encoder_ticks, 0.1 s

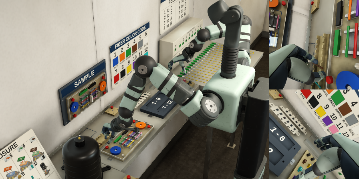R joints 160 63 30 135 58 9 -29, 428 -290 178, 0 0 -100, 100 0 0, 81, tips 13 -10 103, 18 89 104, 3 90 105, -11 90 102. L joints 129 6 -17 117 -26 29 -55, 518 277 49, 23 28 -93, -85 53 -5, 13, tips 13 -21 104, 13 -57 105, 5 -37 60, -8 -34 55. Torso joints 792. Base. Camera -364 1410 1194, 46 -72 -52, -85 -52 -2
3871,2770,2389,3582,2712,2156,1720,81,13,-10,103,18,89,104,3,90,105,-11,90,102,3518,2117,1854,3376,1747,2375,1427,13,13,-21,104,13,-57,105,5,-37,60,-8,-34,55,792,0,0,2048

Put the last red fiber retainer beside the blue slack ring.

3870,2770,2389,3582,2712,2156,1719,81,13,-10,103,18,89,104,3,90,105,-11,90,102,3507,2058,1910,3324,1791,2347,1483,13,13,-21,104,13,-57,105,5,-37,62,-8,-34,56,792,0,0,2048
